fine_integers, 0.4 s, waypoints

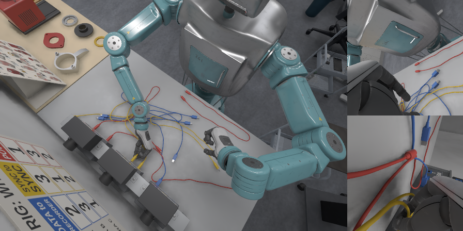R 665 -2 26, 84 -6 -54, 3 100 -6, 0, tips 18 41 125, 17 53 126, 7 43 72. L 486 208 253, 18 -25 -95, 81 58 0, 12, tips 15 -28 124, 15 -66 126, 6 -43 74. Base. Camera 659 174 809, -31 -20 -93, -62 78 4
66523,-240,2580,-32,21461,-848,0,1751,4144,12452,1658,5263,12587,660,4284,7178,48608,20767,25315,13071,25391,-2027,1184,1548,-2770,12433,1505,-6588,12553,634,-4320,7399,0,0,0

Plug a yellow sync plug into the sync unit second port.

67204,-352,2712,-778,21397,-1041,0,1859,6909,11135,2168,2519,11185,658,4377,6979,48603,20772,25292,13070,25393,-2031,1197,1562,-2748,12407,1493,-6614,12528,666,-4407,7367,-14,1,-1
